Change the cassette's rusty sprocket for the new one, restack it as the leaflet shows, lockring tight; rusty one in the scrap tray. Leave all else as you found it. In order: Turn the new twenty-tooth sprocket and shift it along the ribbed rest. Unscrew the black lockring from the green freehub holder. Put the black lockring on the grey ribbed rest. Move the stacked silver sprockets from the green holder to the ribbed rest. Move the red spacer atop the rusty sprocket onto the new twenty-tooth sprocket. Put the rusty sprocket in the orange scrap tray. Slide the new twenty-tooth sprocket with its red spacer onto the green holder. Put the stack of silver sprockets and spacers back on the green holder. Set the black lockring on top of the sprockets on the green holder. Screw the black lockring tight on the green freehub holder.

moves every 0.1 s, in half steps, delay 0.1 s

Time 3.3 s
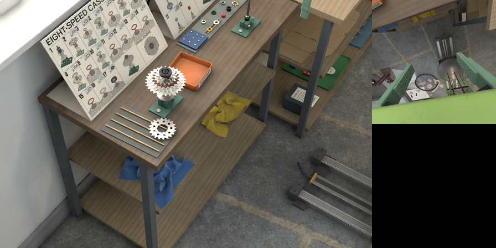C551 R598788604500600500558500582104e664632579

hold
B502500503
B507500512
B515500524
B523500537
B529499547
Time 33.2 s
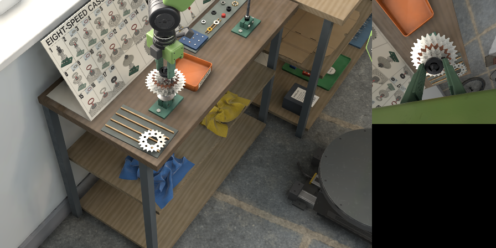C551 R485821563500600500569500428038e558667568

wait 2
R501500497502464499500
R501500497502430499500
R501500497500420500500
R501500497498418501500
R501500497500418500500
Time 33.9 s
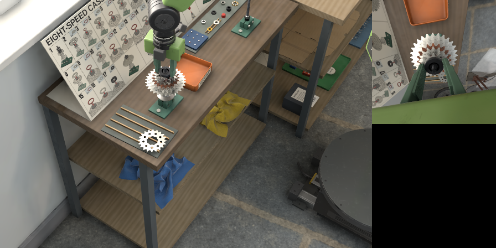C551 R485821563500600500595500468038e557667567

R502500499500418500500
R503500497500418500500
R503500497500418500500
R503500497500418500500
R504500498499418498500
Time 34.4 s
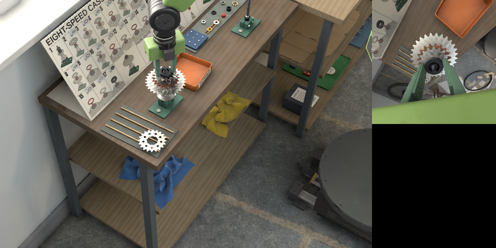C551 R485821563500600501590500543038e558667567

R504500498499416498500
R504500498499416498500
R504500498499418498500
R504500498499418498500
R504500498499418498500
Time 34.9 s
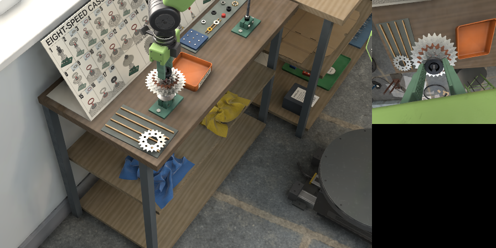C551 R485821563499600500535500594038e558667567

R504500498499418498500
R504500498500418500500
R504500498500418500500
R504500498501418497500
R504500498501418497500
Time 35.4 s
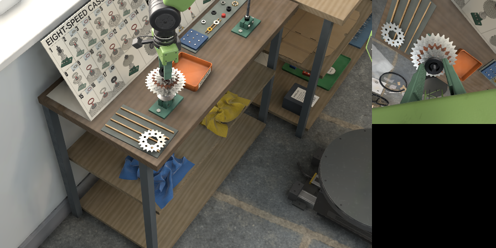C551 R485821562500600500453500588038e558667567

R504500498500418500500
R504500498500418500500
R504500498502418499500
R504500498502418499500
R502500499500418500500
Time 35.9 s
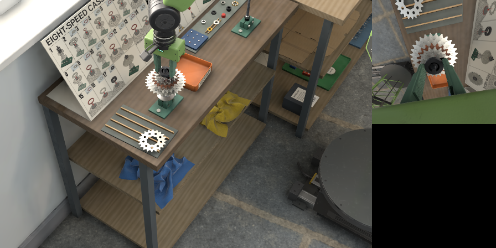C551 R485821562500600500405500532038e558667567

R502500499500418500500
R502500499500418500500
R504500498500416500500
R502500499500416500500
R502500499500418500500
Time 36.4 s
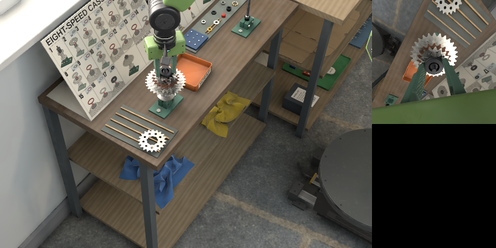C551 R485821562500600500407500463038e558667567

R502500499500418500500
R502500499500418500500
R502500499500418500500
R502500499500430500510
R502500499500460500506
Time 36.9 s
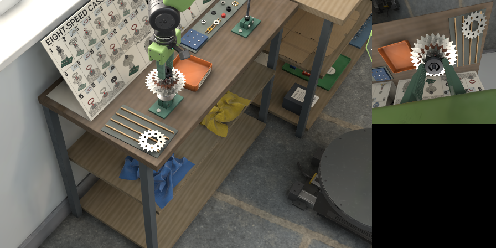C551 R485821562500600500457500410038e558667567

hold
hold
R500500500500508500500
R500500500500540500500
R500500500500568500500
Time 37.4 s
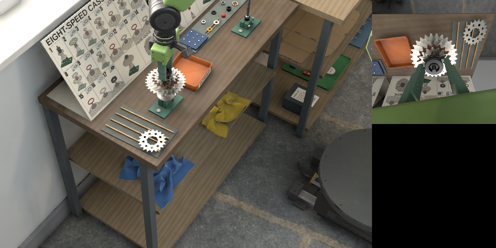C551 R486821562500600500455500411045e558667567

R500500500500578500500
R500500500500580500500
R500500500500580500500
R500500500500578500500
R500500500500578500500
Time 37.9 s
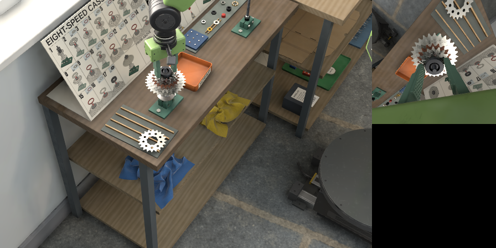C551 R486821562500600500406500466045e558667567

R500500500500580500500
R500500500499580498500
R500500500499580498500
R500500500500580500500
R500500500501578502500
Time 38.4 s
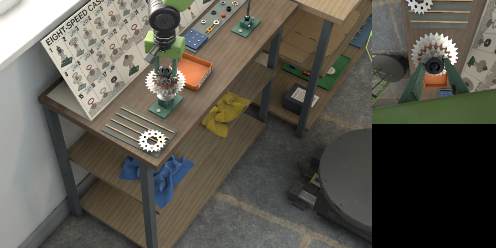C551 R486821562500600500409500541045e558667567

R500500500500578500500
R500500500500580500500
R500500500500580500500
R499500498500580500500
R500500500500580500500
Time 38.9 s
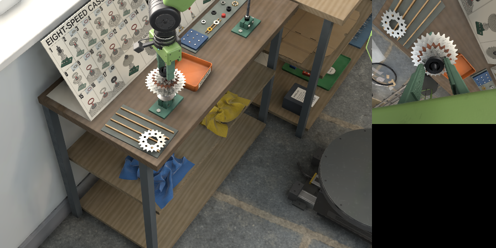C551 R486821562500600500463500593045e558667567

R500500500500578500500
R500500500500578500500
R500500500500580500500
R500500500500580500500
R500500500500580500500
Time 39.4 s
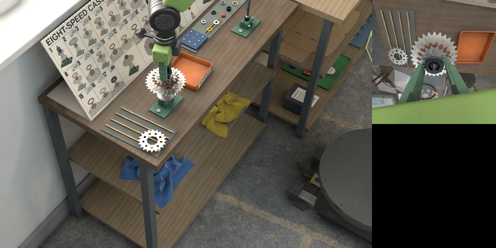C551 R486821562500600500538500593045e558667567

R500500500500580500500
R500500500500578500500
R500500500500578500500
R500502500500580500500
R500500500500580500500
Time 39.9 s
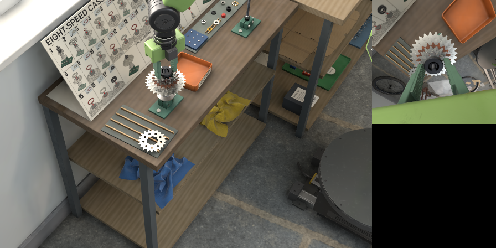C551 R486821562500600500588500548045e558667567

R500500500500580500500
R500500500500580500500
R500500500501578502500
R500500500501578502500
R500500500500580500500
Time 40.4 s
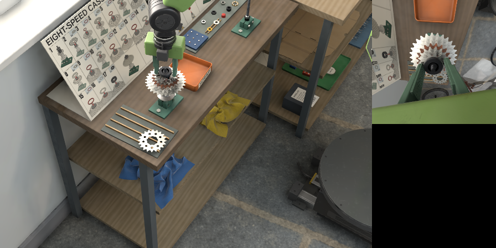C551 R486821562500600500596500474045e558667567

R500500500500580500500
R500500500500564500500
R500500500500532500500
hold
hold
